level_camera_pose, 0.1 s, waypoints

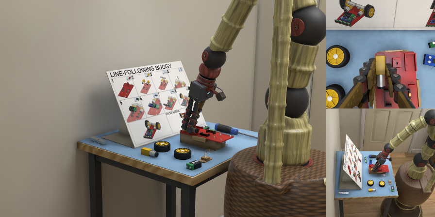R 102 459 1613, -26 94 22, 64 0 76, 18. Camera 534, 0 24 97, 100 -1 0
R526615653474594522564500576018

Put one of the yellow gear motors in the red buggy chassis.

R526614653474594522564500577010
